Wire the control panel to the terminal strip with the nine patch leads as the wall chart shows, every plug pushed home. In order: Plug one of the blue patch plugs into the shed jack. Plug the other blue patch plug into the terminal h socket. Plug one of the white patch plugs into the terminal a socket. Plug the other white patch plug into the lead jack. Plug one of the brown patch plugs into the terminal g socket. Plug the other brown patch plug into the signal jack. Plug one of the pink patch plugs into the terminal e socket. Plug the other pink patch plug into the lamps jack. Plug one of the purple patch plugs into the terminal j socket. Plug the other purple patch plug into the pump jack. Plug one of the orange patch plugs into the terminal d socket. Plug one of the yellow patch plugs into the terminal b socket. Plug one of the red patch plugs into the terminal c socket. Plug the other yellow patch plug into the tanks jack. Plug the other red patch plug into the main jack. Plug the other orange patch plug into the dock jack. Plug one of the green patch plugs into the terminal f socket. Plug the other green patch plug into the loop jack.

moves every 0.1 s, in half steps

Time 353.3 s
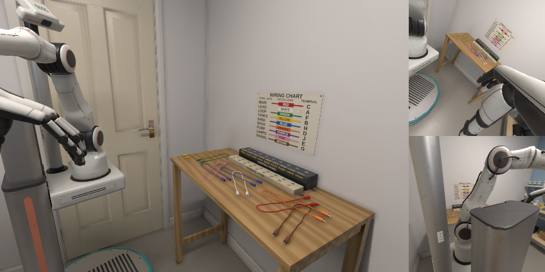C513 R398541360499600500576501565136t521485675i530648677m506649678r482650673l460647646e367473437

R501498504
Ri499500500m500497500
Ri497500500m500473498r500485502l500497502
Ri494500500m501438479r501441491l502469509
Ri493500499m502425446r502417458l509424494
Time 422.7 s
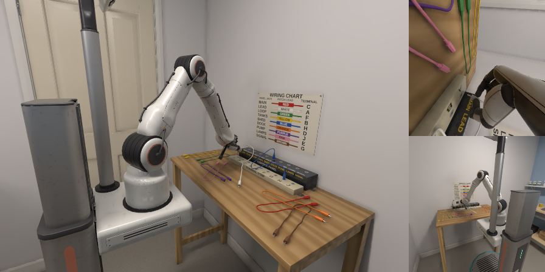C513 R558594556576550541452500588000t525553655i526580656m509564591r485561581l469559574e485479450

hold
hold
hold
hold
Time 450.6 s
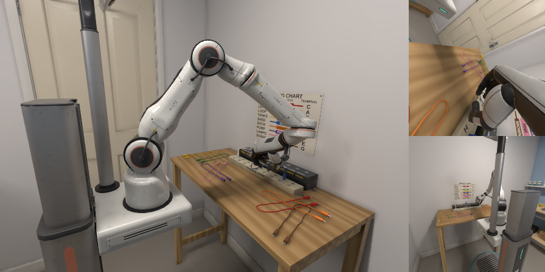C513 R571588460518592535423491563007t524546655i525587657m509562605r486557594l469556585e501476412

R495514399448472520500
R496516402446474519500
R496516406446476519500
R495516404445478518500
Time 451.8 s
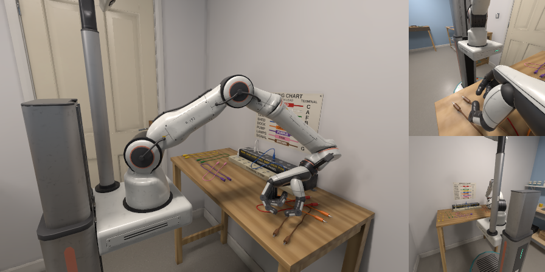C513 R565604395479582447406499535007t524546655i525587657m509562605r486557594l469556585e523499414

R491524488
hold
hold
hold
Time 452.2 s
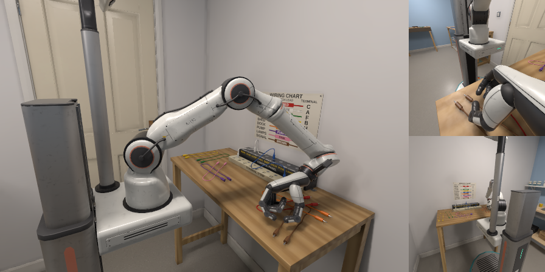C513 R564607393480582446406500535007t524546655i525587657m509562605r486557594l469556585e524500414

hold
R488506486500504500500
R479512473500508500500
R477518472
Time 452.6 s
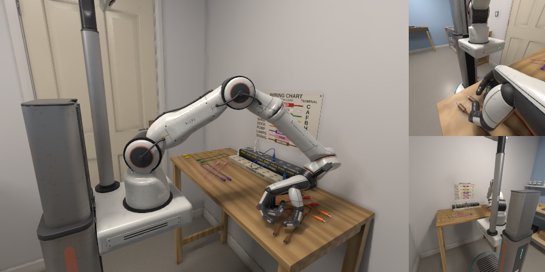C513 R561609390478582447407500538007t524546655i525587657m509562605r486557594l469556585e524500412

R480520479501502498500
R487522487
R492520493
R497516498
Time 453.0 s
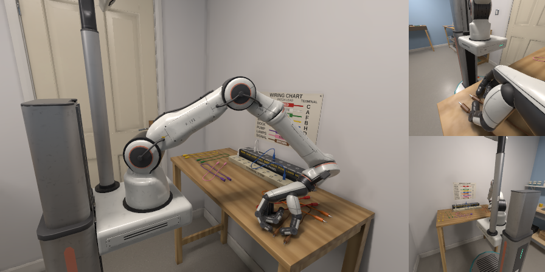C513 R559614388478582447408500538007t524546655i525587657m509562605r486557594l469556585e524500410

R498510499500500500500
R498508499
Rt500503500i500497500
Rt499505500i500495500
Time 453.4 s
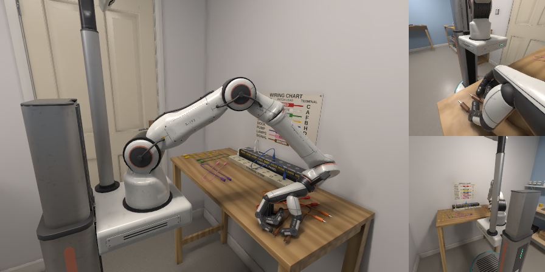C513 R559614387479582447407500538005t525547654i526585656m509562605r486557594l469556585e525501410

Rt499505501
R496506500i500496501
Ri500496501
Rt499500500i500499500
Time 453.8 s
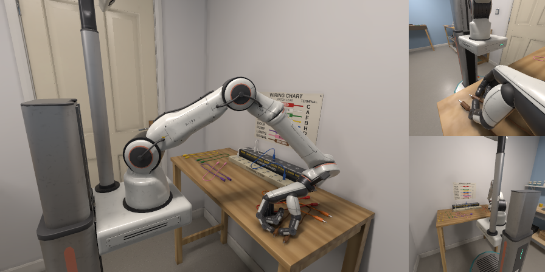C513 R559614388479582447408500538000t526550655i526581657m509561605r486557594l469556585e525501410

Rt499504498i501496498m500500497r500501497l501500498
Rt499507497i501493497m500499495r500500496l501501496
Rt499508497i501492497r500500496
Rm500500495r500500496l501501496
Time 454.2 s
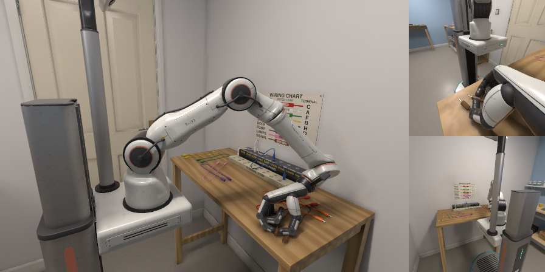C513 R559614387479582447408500538000t526552653i526579656m509561601r486557589l470557581e525501410

Rm500500495r500500496l501501497
Rt500507498m500500496r500501496l500501497
Rm500500496r500501496l500500497
Ri501493497m500500496r500501496l500501497
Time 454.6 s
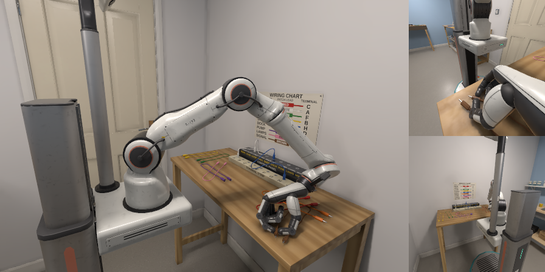C513 R559614387478582447408500538000t526552653i526579656m509561594r486558584l470558576e525501410

R496502500m500500496r499501496l500501497
R496486500m500501497r499501497l500501497
R498462499501502498500
R504434498511508490500t500508497m500502498r500502498l500501498
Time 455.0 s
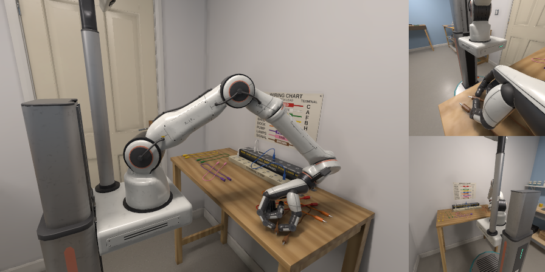C513 R559609388479583448408501539000t525552654i526579656m509562591r486559581l469559573e523498410

R508418498521516480500t500507498m500502498
R517414494531524472500t501508497r500502499l500500499
R527418493537528469500
R535424493538530467500
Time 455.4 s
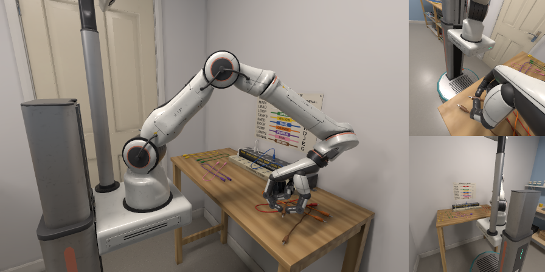C513 R565592388491596472417509556000t524553654i526579656m509564589r486561579l468560572e511484402

R536434494538528467500
R540438491539526465500
R542442492538526464500
R544442494539526463500
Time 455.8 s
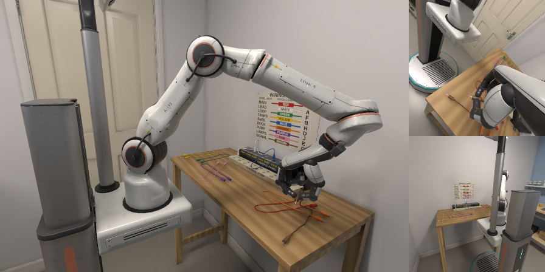C513 R575579388514599499433510574000t524553654i526579656m509564589r486561579l468559572e500476395

R544442494537524462500
R545442495535524461500
R550442498536524459500
R554442500535524458500
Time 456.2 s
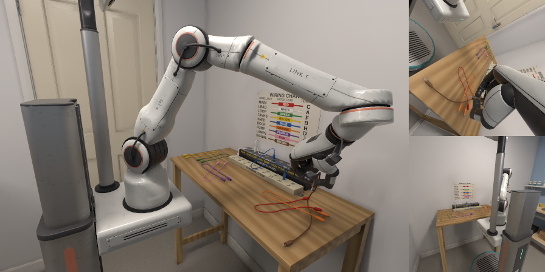C513 R587567389544588519450506586000t524553654i526579656m509564589r486561579l468559572e492472390

R559442503533524457500
R565446509527520458500
R571450510524516461500
R579458512521514466500
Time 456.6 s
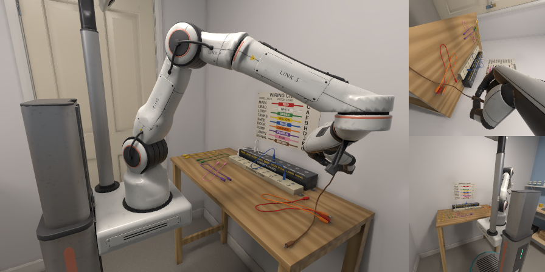C513 R603555391569567526464501593000t524553654i526579656m509564589r486561579l468559572e488471388

R581462513516510470500
R572450513510506476500
R555432510505502484500
R531412507
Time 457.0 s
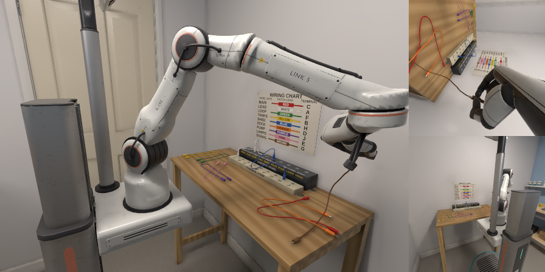C513 R618542393578555528467500594000t524553654i526579656m509564589r486561579l468559572e492473387

R513406505t501506498
R502410504t501505498i501494497
R498424503501500498500t501504498i501495498
R499440502t501505498
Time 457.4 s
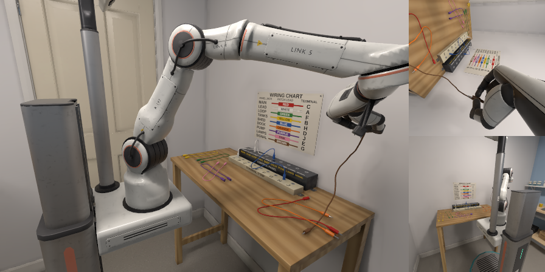C513 R619524393579555527467500594000t524553654i526579657m509564589r486561579l468559572e490471389

R499456502
R499476502i501494497
Rt500503499i500497498
Rm500500501l501500501
